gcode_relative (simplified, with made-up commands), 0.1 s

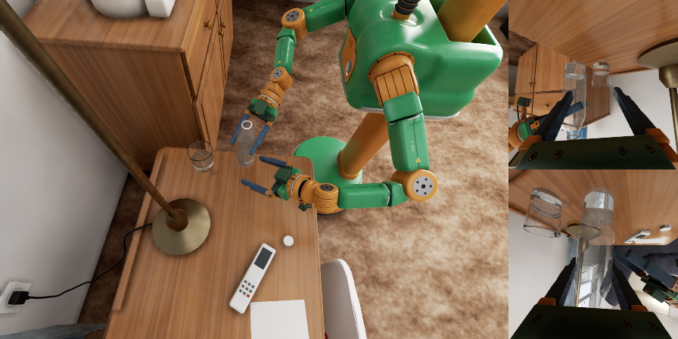R 408 215 637, 44 80 -41, -88 48 -1, 57. L 368 282 612, 74 -50 -46, 52 85 -8, 80. Camera 375 610 1235, -1 -47 -88, -100 -6 4

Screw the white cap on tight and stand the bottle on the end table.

T1 G91 G1 X-21.1 Y3.6 Z0.2 A0.4 B0.3 C3.2 S54.4
T2 G91 G1 X7.3 Y20.3 Z-6.3 A0.2 B4.6 C4.3 S79.5
